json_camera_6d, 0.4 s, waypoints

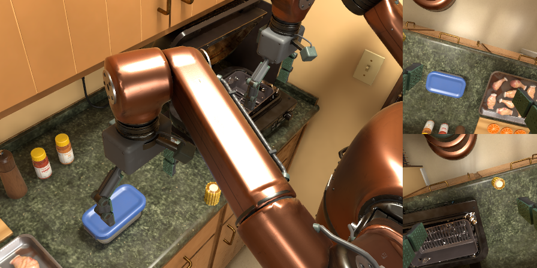R 160 -100 943, -9 69 72, -65 51 -57, 138. L -112 112 699, -9 69 72, -65 51 -57, 138. Camera 960, 9 -69 -72
{"right": {"position": [0.160, -0.100, 0.943], "rotation": [0.758, 0.513, -0.403, -0.647, 0.506, -0.571], "gripper": 0.138}, "left": {"position": [-0.112, 0.112, 0.699], "rotation": [0.757, 0.515, -0.402, -0.647, 0.507, -0.570], "gripper": 0.138}}

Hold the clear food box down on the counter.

{"right": {"position": [0.152, -0.091, 0.945], "rotation": [0.712, 0.536, -0.453, -0.693, 0.434, -0.576], "gripper": 0.120}, "left": {"position": [-0.118, 0.117, 0.712], "rotation": [0.706, 0.581, -0.405, -0.701, 0.490, -0.519], "gripper": 0.120}}
